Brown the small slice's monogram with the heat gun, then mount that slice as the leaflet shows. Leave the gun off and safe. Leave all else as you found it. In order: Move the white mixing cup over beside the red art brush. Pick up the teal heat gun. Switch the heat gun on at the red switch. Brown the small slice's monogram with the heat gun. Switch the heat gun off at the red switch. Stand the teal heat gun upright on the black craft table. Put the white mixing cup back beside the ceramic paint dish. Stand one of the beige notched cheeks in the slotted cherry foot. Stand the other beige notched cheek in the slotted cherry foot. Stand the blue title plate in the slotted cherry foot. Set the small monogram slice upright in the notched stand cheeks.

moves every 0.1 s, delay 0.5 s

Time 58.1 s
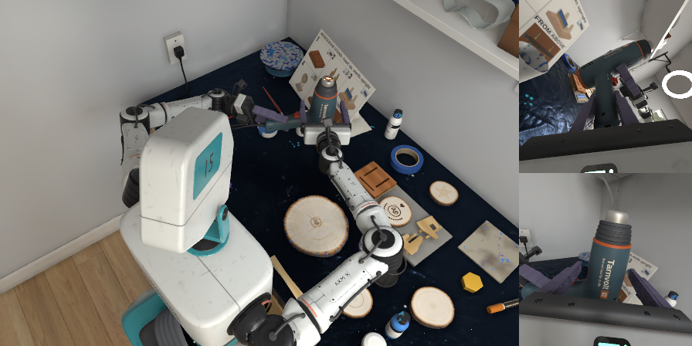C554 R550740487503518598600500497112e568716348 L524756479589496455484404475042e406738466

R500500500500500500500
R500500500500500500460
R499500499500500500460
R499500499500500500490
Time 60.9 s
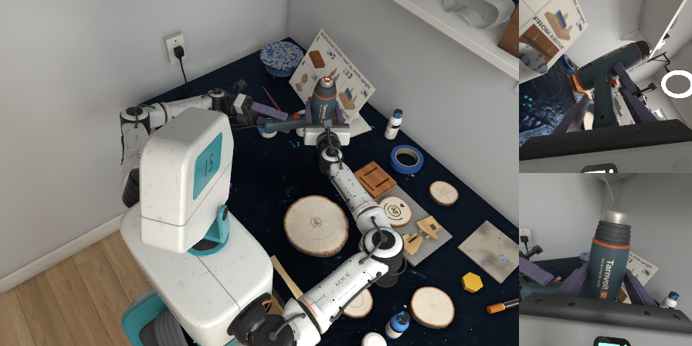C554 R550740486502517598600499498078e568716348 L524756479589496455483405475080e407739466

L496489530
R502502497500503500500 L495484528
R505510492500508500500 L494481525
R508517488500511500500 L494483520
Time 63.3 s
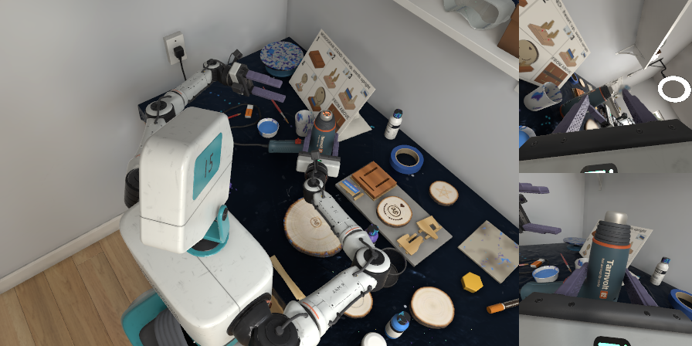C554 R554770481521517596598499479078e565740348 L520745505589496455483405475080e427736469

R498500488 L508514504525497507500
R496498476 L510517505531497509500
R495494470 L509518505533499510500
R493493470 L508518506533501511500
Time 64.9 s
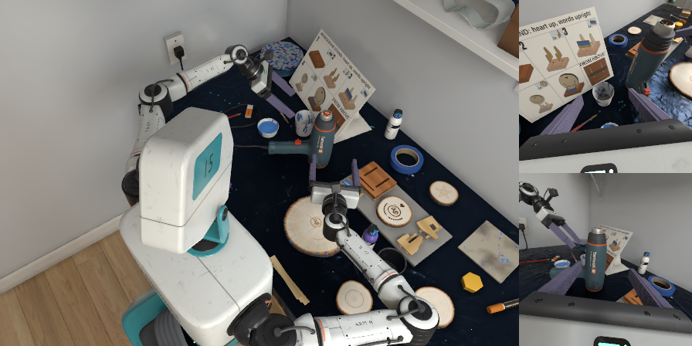C554 R562758441508520598599507490112e583727303 L531768511567574491490497401108e427719471

R530495460485497506500e482451487
R531497456482499507500e483463487
R532498451480501508500e486478484
R533500445477504509500e490490484
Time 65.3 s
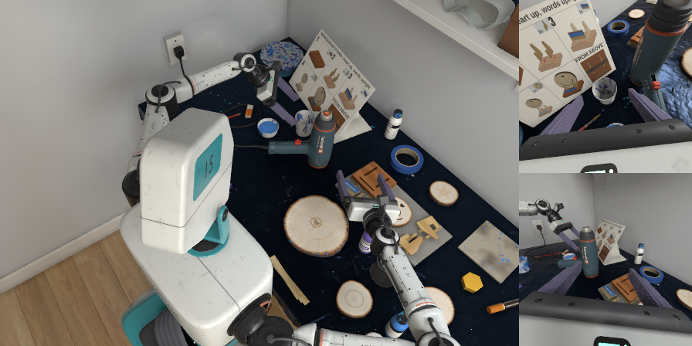C554 R575754425495530595599516500112e582712289 L533775511565575492488500401108e430721471

R534502441474506510500e493493488
R533503440472509510500e495493495
R531504440471511509500e498496500
R528504440472514509500e501500502
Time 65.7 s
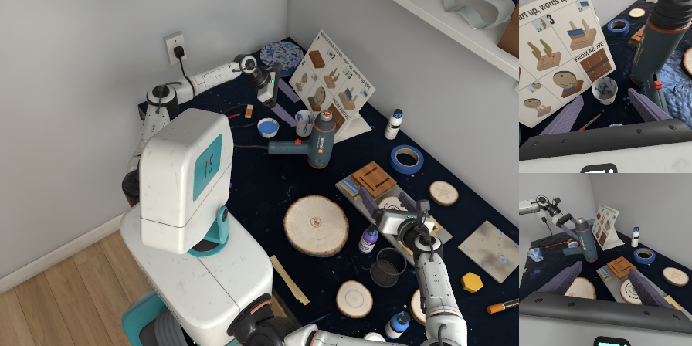C554 R589751404486551585596529499112e574691279 L534776511565575492488500401108e430722471

R526504441472516510500e503504504
R523505442473517509500e506506507
R521506444474518509500e506507508
R519506445475519509500e507508510
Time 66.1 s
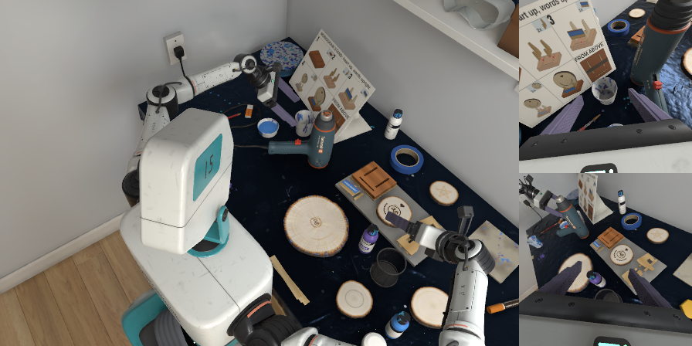C554 R602752378483576563589539477112e571689275 L534776511565575492488500401108e430722471

R517506445475520508500e508510511
R515506447476521508500e508511511
R514506449477521508500e507511513
R511505455480519507500
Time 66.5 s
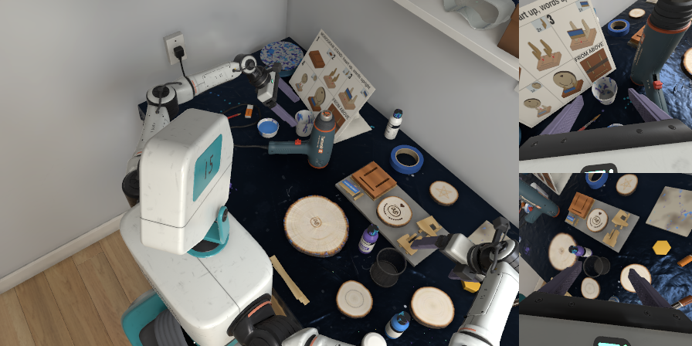C554 R612754353482592534574535442112e573692276 L534776511565575492488500401108e430722471

R508504463483516505500
R506503474488511503500
R504501484492507502500
R502501492
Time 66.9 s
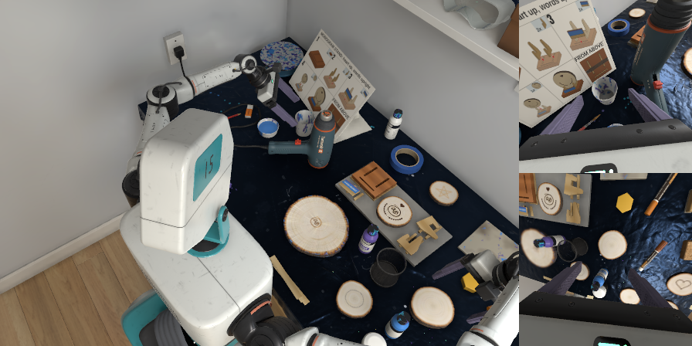C554 R619756330475597507547519414112e577697280 L534776511565575492488500401108e430722471

hold
hold
hold
hold
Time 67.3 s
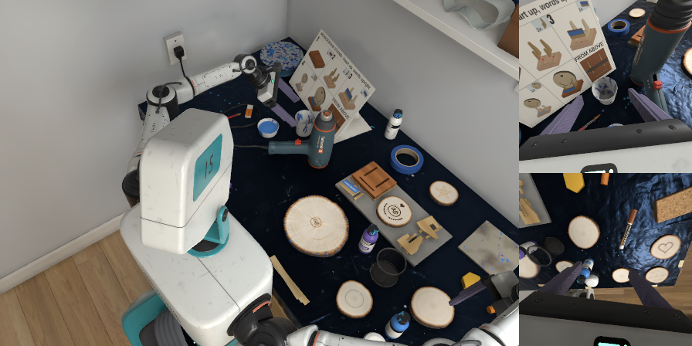C554 R622758316468594493527502404112e578698284 L534776511565575492488500401108e430722471

hold
R501499500
hold
R501500501
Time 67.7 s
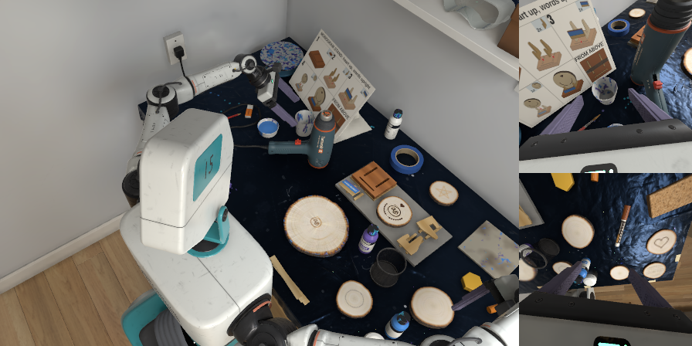C554 R622758314467594492526500403112e578698285 L534776511565575492488500401108e430722471

hold
hold
L508510499
L516520498
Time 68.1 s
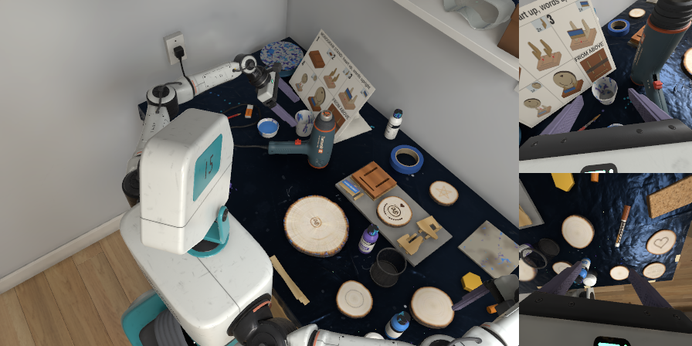C554 R622758314467594492526500403112e578698285 L534776511565575492488500401108e430722471

L520524498
L519521499
L515517499
L511513499500499500500
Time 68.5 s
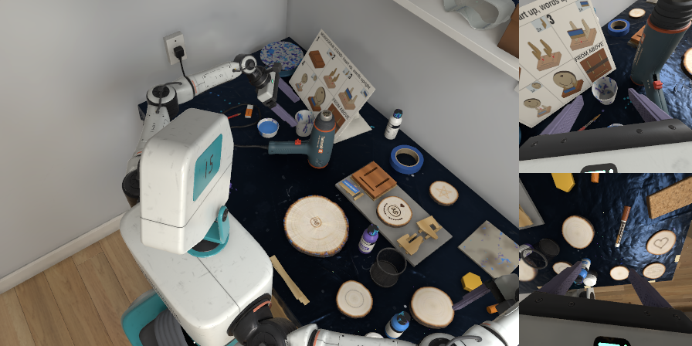C554 R622758315467594492526500403112e578698285 L534776511565575493488500401108e431723471

L506508499
L502503500
hold
hold
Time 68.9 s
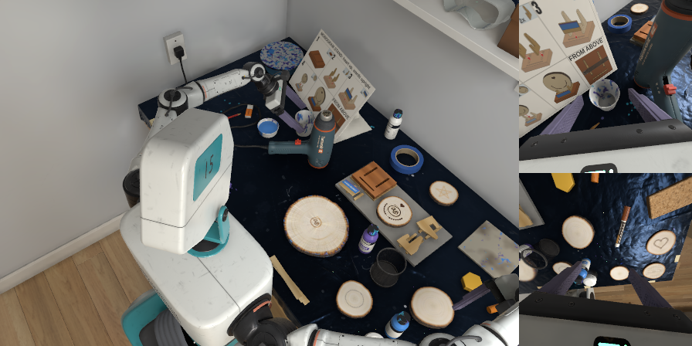C554 R623758315467594491526500403112e578698285 L542786510565575492488500401108e440727470

L500500500500500500460
L500500500500500500460
L500500500500500500460
hold
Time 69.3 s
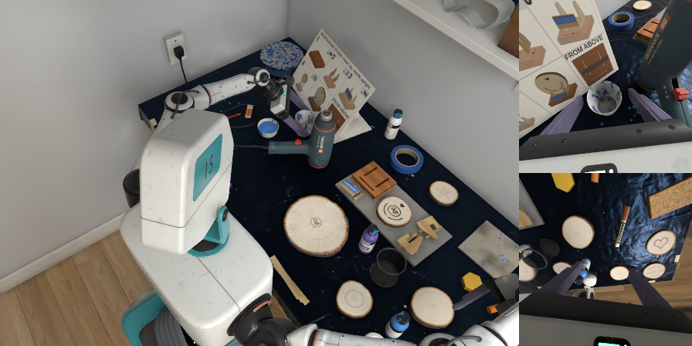C554 R623758315467594492526500403112e578698285 L544789510565576493489500401108e442728469

L500500500500500500477
hold
L500500500500500500493
hold
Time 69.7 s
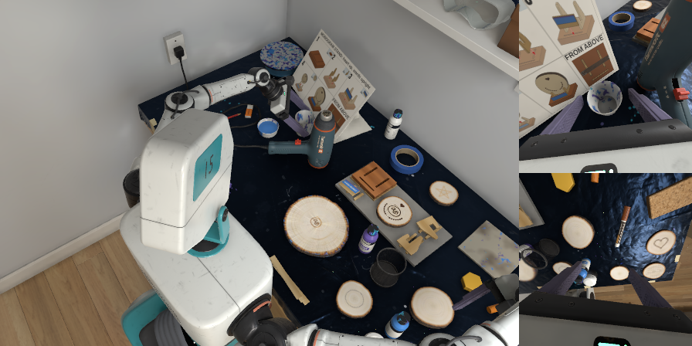C554 R623758315467594492526500403112e578698285 L544789510565576493489500401100e442728469

hold
hold
L500498500500500500507
L500488500
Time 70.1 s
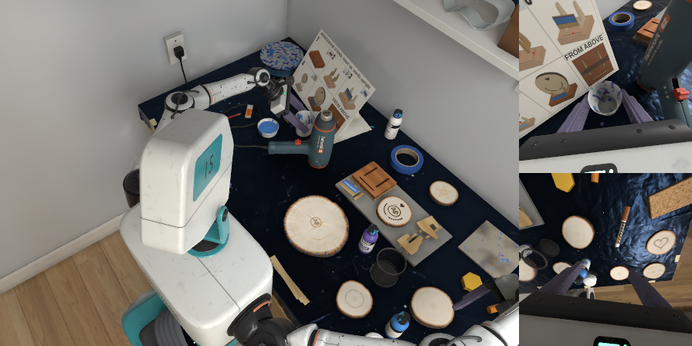C554 R623758315467594492526500403112e578698285 L544789510565576493489500401070e442728469

L498477500
L487474498
L476478497
L469486497
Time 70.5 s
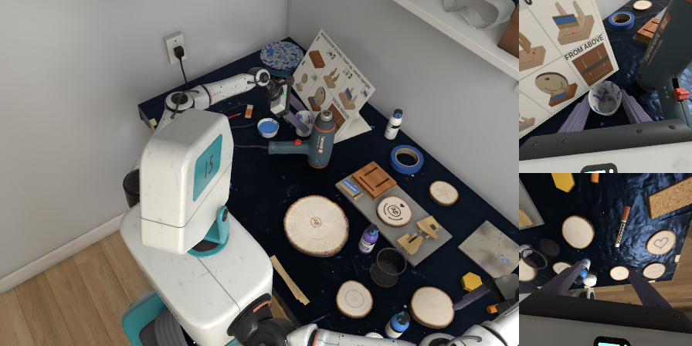C554 R623758315467594492526500403112e578698285 L544789510565575493489500401068e442728469

L467493496
L462496496
L457497496
L451498495
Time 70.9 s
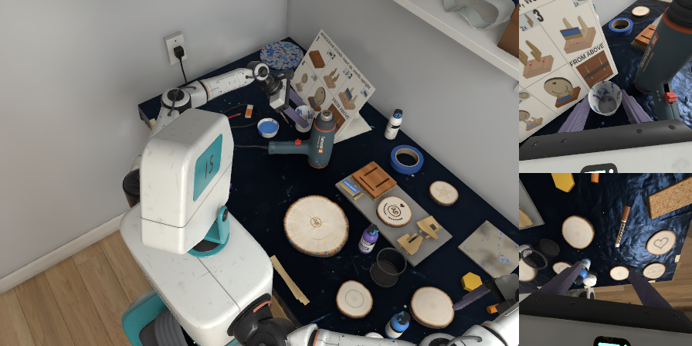C554 R623758315467594492526500403112e578698285 L541780510565576493489500401068e434723470

L448500494
L449501494
L453502495
L459503496
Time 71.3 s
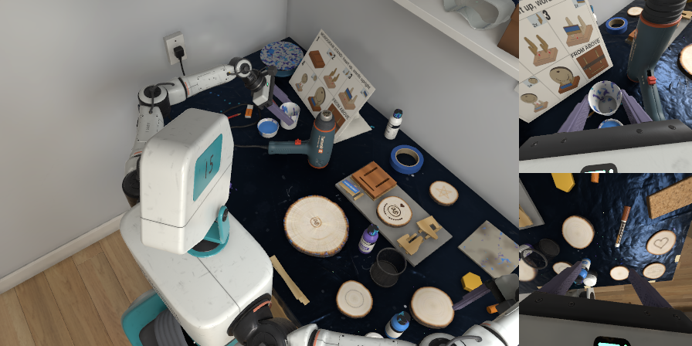C554 R623758315467594492526500403112e578698285 L525776508565575493489500401069e416722470

L464505496
L466509496
L469514497
L481518498
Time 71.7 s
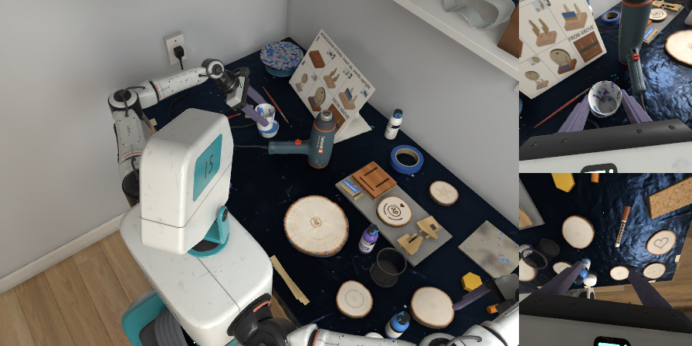C554 R622758315467594492526500403112e578698285 L503776506565575493489500401069e397722464

L494522499
L500520500
L500514500
L500507501
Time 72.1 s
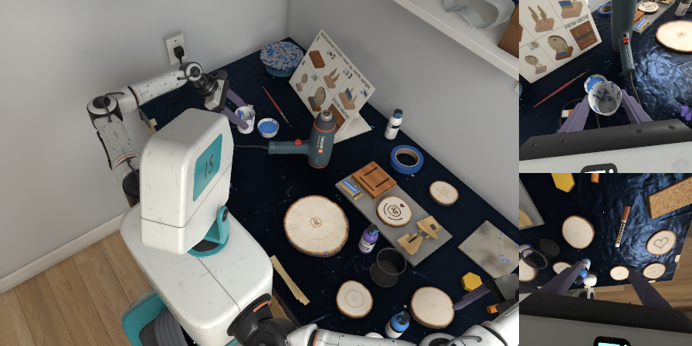C554 R623758315467594492526500403112e578698285 L487779505565575493489500401069e386722458

hold
L500500500
hold
L500500500500500500527
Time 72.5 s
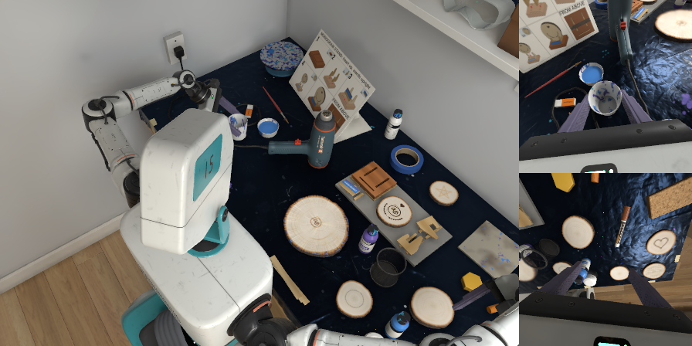C554 R623758315467594492526500403112e578698285 L484788504565575492489500401069e386723458

L500500500
hold
hold
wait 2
L499499500
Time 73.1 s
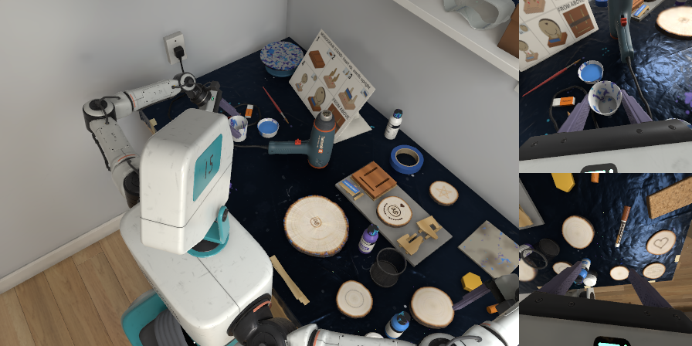C554 R623758315467594492526500403112e578698285 L484789504565575493489500401069e386723458

L493492501
L486482502
L482473502
L482467501
L486461501
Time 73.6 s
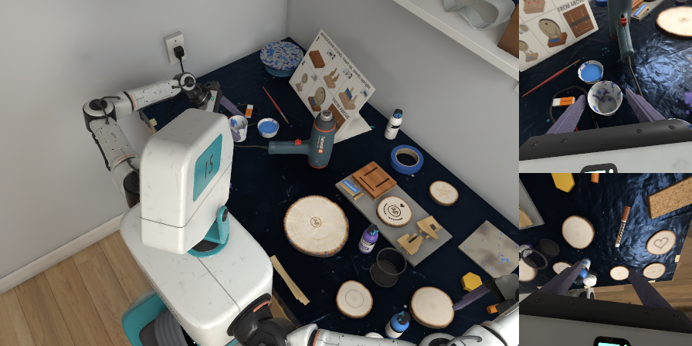C554 R623758315467594492526500403112e578698285 L484789504565575492489500401096e386723458

L489459501
L491461501
L492467501
L495476501
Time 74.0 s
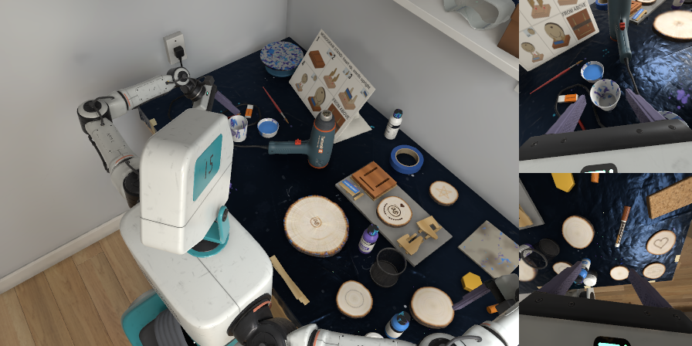C554 R623758315467594492526500403112e578698285 L477780505565575493489500401096e381722455

L498485501
L499494500
hold
hold
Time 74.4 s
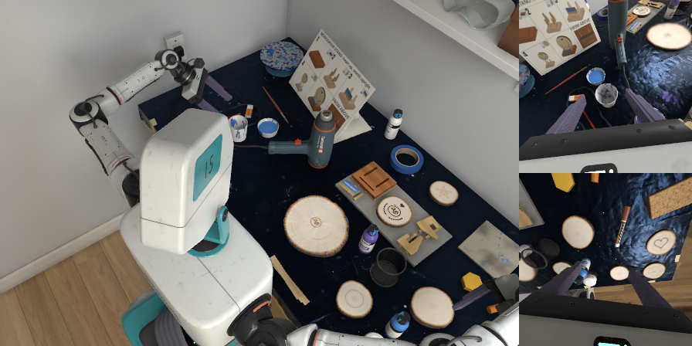C554 R623758315467594492526500403112e578698285 L472763506565575493489500401096e380721454

hold
B500500504
L500500500 B500500515
B500500530
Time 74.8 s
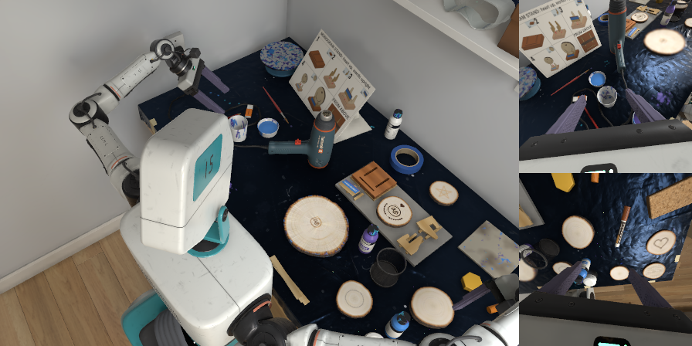C554 R623758315467594492526500403112e578698285 L471757506565576493489500401096e380721454

L499500501 B500500545
R500500502 L498500500 B500500556
B500500565
L499500500 B500500569
B500500570
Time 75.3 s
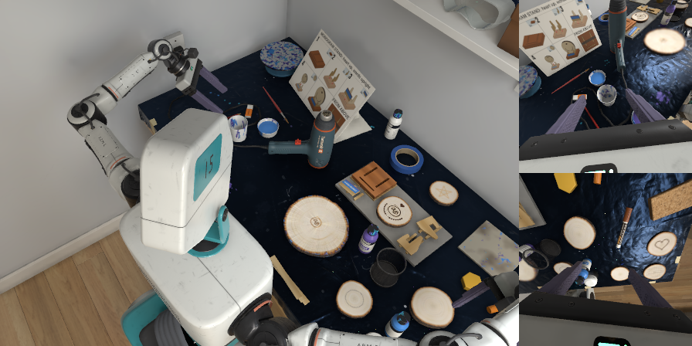C554 R623758320467594491529500404112e581698291 L466757506565576494492500400096e375721451

R500500500 B500500566
B500500559
B500500548
R500500499 L501500500 B500500535
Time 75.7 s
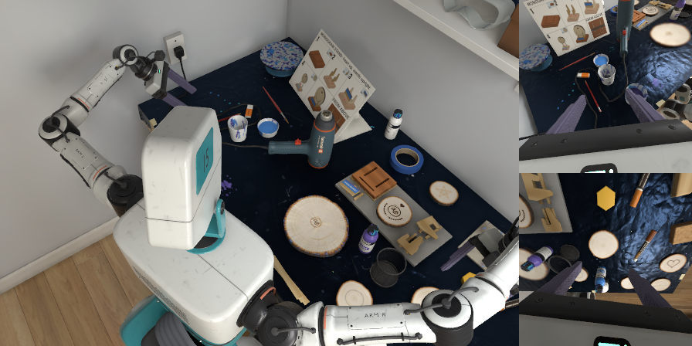C554 R624758350470594485545500411112e588698316 L436757505565575506510500400096e355721433

L502500500 B500500519
R501500499
R501500498500501500500 L502500501
R501500499
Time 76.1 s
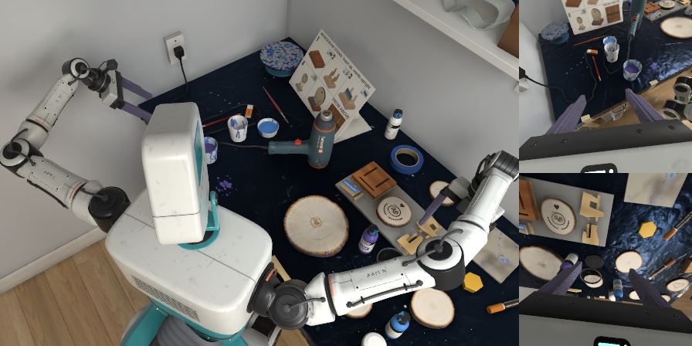C554 R619758382473594479562500421112e590698340 L404757498563575519529500404096e340721412

R500500500
hold
hold
hold
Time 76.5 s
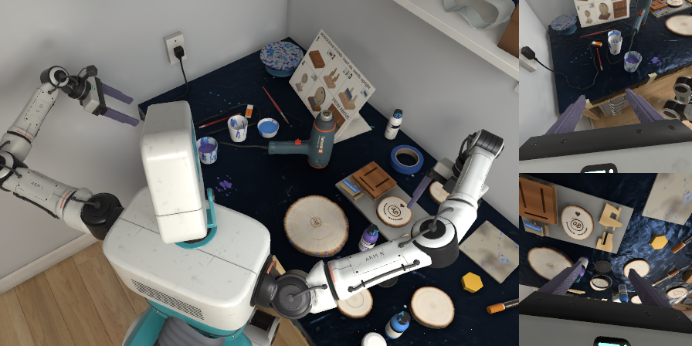C554 R616758389474594478565500424112e590698343 L397757495562575522533500406096e338721409

R504513504503500497460
R508527507505500494460
R511537510507500492460e507515483
R512541512509499491500e509520482
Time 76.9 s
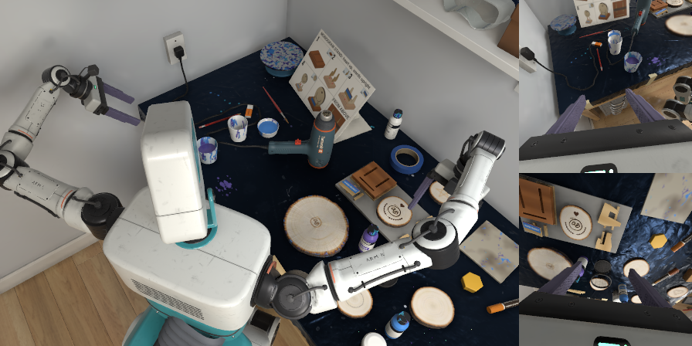C554 R617758389474594478565500424112e590698343 L397757495562575522533500406096e338721409

R510535509507499492460e507519484
R506526505505500495460
R503521502502500498460
R501517500
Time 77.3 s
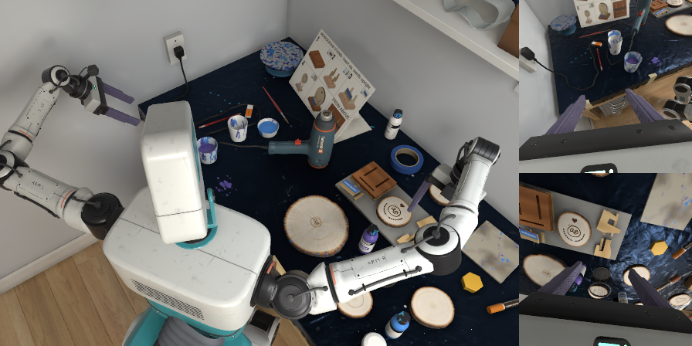C554 R620768392481597484565500424102e592701339 L397757495562575522533500406096e338721409

R500510500
hold
hold
hold
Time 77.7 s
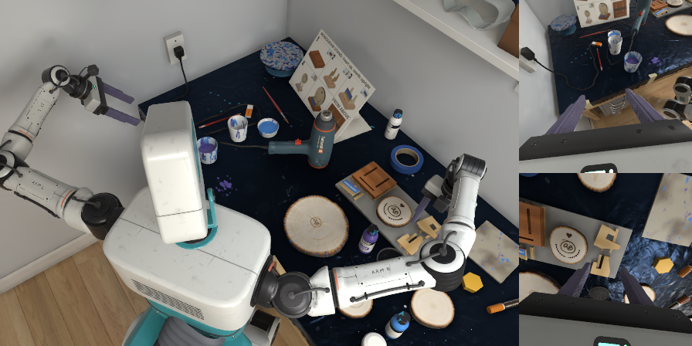C554 R623781394489599491565500424072e594708335 L397757495562575522533500406096e338721409

hold
hold
hold
hold
hold
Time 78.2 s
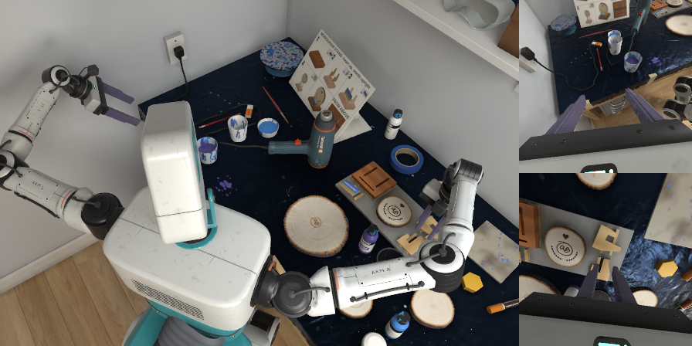C554 R623783394489599491566500424032e594709335 L397757495562575522533500406096e338721409

R500509499
R500517499
R500520499
R500518499
R499515499
R500512500
R500507500
R500502500
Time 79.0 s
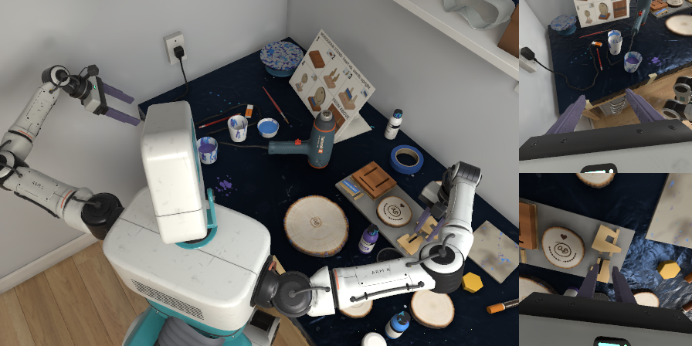C554 R623788394489599490566500424032e594711335 L397757495562575522533500406096e338721409

hold
hold
R500500500501500500468
hold
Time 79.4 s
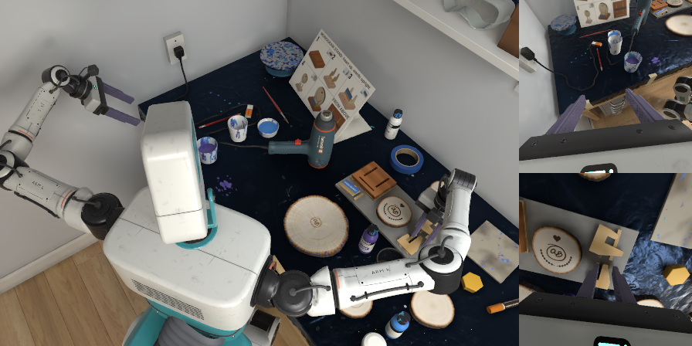C554 R622794394489599490566500424032e594712336 L397757495562575522533500406096e338721409

hold
hold
hold
hold
hold
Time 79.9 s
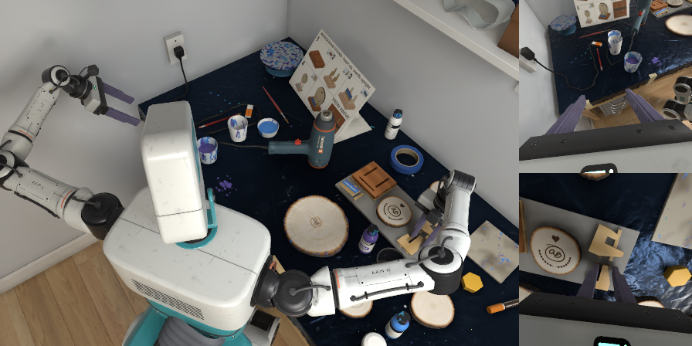C554 R622794394489599491566500424032e594712335 L397757495562575522533500406096e338721409

hold
R500498500
R500489501
R499480503501499501500
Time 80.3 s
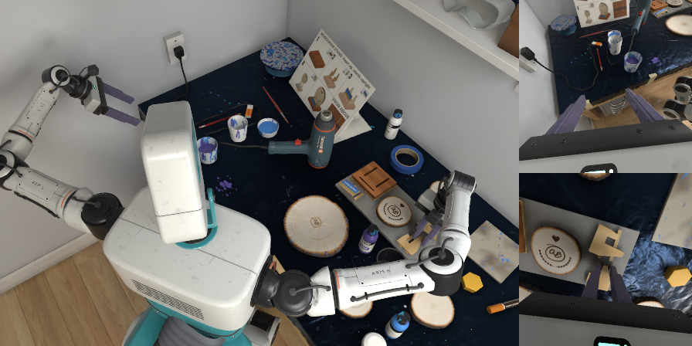C554 R622794394489599491566500424019e594712335 L397757495562575522533500406096e338721409

R495480511506493503500
R492485520512486506500
R488489529518480508500
R486491535522476509500
R485491538525475507500
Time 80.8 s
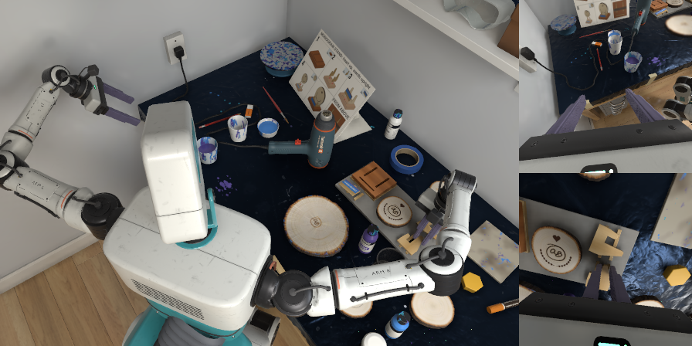C554 R622791394489599492566501425019e594711334 L397757495562575522533500406096e338721409

R484491539527476506500
R485490538528477504500
R486490537529478501500
R486489537531479499500e501509498
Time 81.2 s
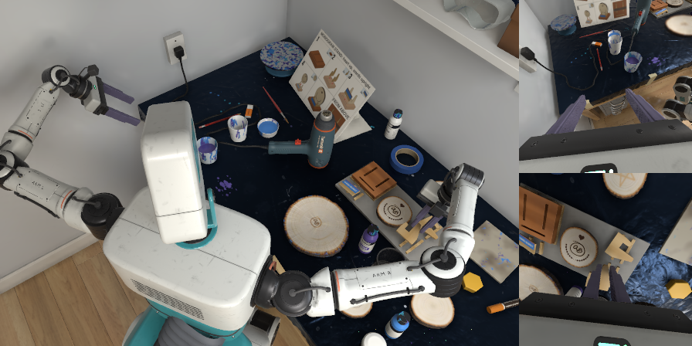C554 R618785404480598509581521445019e594712334 L397757495562575522533500406096e338721409

R485489537531480498500
R485488538532481496500
R486488537532483494500
R487488536532486493500
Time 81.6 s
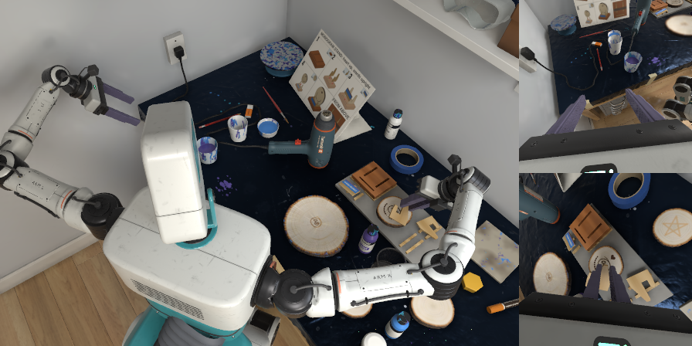C554 R612781421465586536591541490019e595717333 L397757495562575522533500406096e338721409

R487489534532488492500
R489491530528491492500
R491493524522494493500
R492498518514496496500
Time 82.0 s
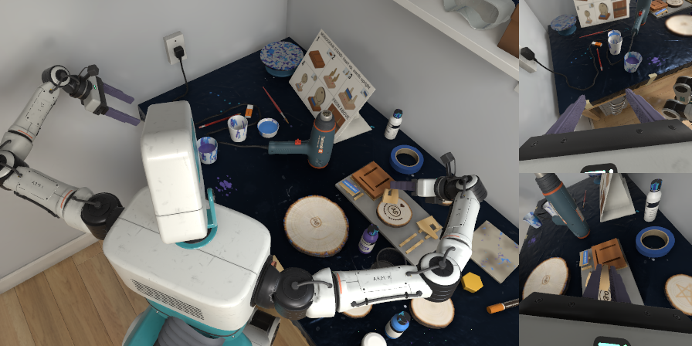C554 R605776437454565560589530535019e595723335 L397757495562575522533500406096e338721409

R493503513508498498500
R493507510504499499500
R494508509
R494509508
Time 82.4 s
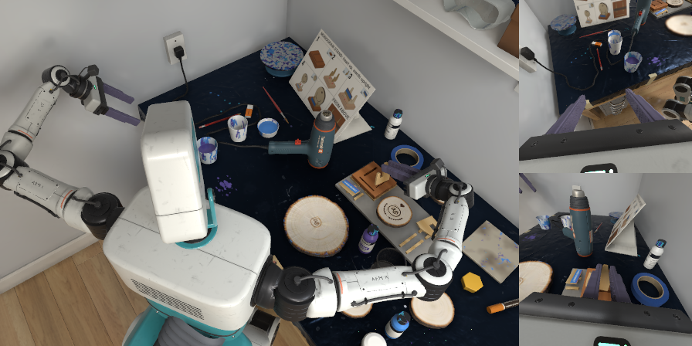C554 R600771451449541576583499556019e594731339 L397757495562575522533500406096e338721409

R495509507500500499500
R497506504
R499502501500500500500
R500500500
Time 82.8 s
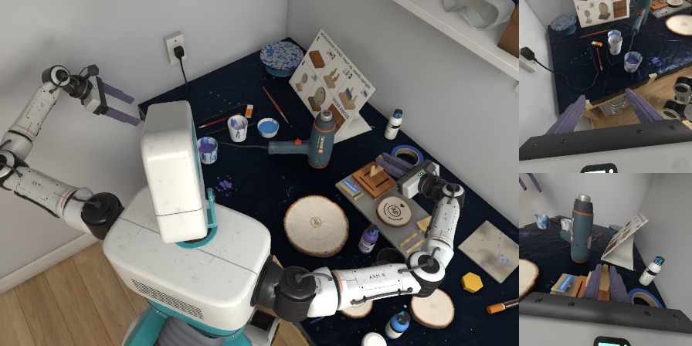C554 R597773457448534578581490558019e592735343 L397757495562575522533500406096e338721409

hold
hold
hold
hold
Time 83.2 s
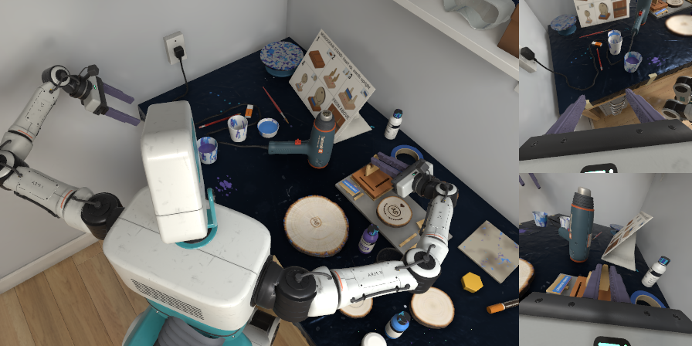C554 R596776460448534578581490558019e592736344 L397757495562575522533500406096e338721409

R499502502
R498504504500499499500
R497504504
R498503503
R499503502
R499502501501500500500
R501502499504500503500
